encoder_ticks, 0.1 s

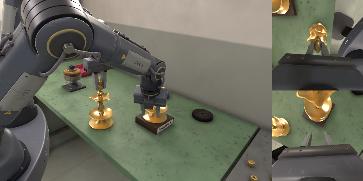R joints 4 38 20 90 -23 44 146, 556 -94 122, 21 31 -93, 84 -55 0, 41. L joints -45 24 -21 103 -11 63 138, 398 70 182, 0 1 -100, -96 -28 0, 23. Torso joints 523. Base. Camera 272 -656 510, 33 84 -43, 94 -35 4
2098,2482,2274,3067,1791,2554,3712,41,1531,2324,1812,3224,1920,2766,3620,23,523,0,0,2048

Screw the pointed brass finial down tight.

2098,2482,2274,3066,1791,2554,3711,41,1550,2326,1834,3227,1911,2760,3525,0,523,0,0,2048
